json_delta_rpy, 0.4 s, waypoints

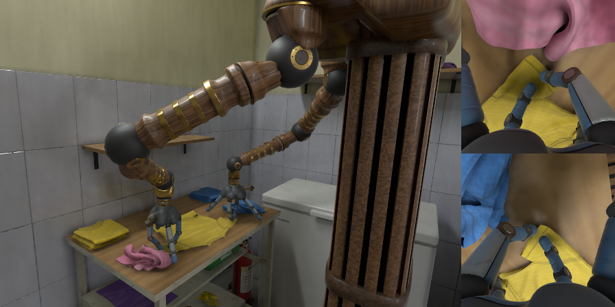R 557 -217 19, 0 0 -100, -26 97 0, 12, tips 0 -16 179, 146 0 158, 0 16 179, -144 0 159. L 607 199 19, 0 -1 -100, 47 88 0, 16, tips 0 18 179, 146 0 157, 0 -18 179, -146 0 157. Base. Camera -196 890 592, 57 -81 -17, -82 -58 3

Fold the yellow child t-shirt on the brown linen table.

{"right": {"position": {"x": 0.0, "y": -0.3, "z": 8.8}, "grip": 0.26, "thumb": {"thumb_x": 0.0, "thumb_y": -18.6, "thumb_z": -0.1}, "index": {"index_x": 0.5, "index_y": 0.0, "index_z": -0.7}, "middle": {"middle_x": 1.5, "middle_y": 24.0, "middle_z": -0.6}, "ring": {"ring_x": -2.6, "ring_y": 0.0, "ring_z": -2.3}}, "left": {"position": {"x": 0.0, "y": 0.1, "z": 8.7}, "rotation": {"roll": 0.1, "pitch": 0.0, "yaw": 0.0}, "grip": 0.32, "thumb": {"thumb_x": 0.0, "thumb_y": 30.0, "thumb_z": -0.5}, "index": {"index_x": 0.5, "index_y": 0.0, "index_z": -0.3}, "middle": {"middle_x": 0.6, "middle_y": -23.5, "middle_z": -0.2}, "ring": {"ring_x": -0.1, "ring_y": 0.0, "ring_z": -0.1}}, "base": {"forward": 0.1, "left": -0.2, "turn_left": 0.0}}
